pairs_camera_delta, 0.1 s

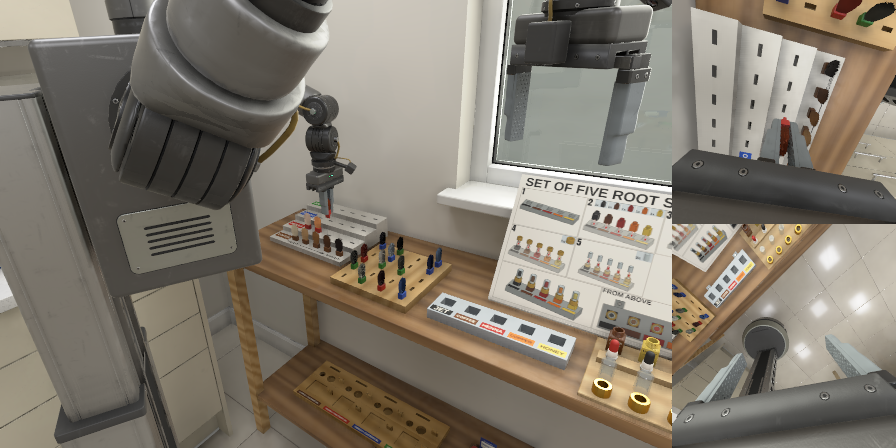R 232 -89 438, 6 91 41, 38 36 -85, 110. L -25 -44 1233, 6 91 41, -65 35 -68, 11. Base. Camera 584, -6 -91 -41

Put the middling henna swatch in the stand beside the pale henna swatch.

R: position x=+0 y=+0 z=+0 | L: position x=+2 y=+26 z=+12 grip=-11 | base forward=+0 left=+0 turn_left=+0.0
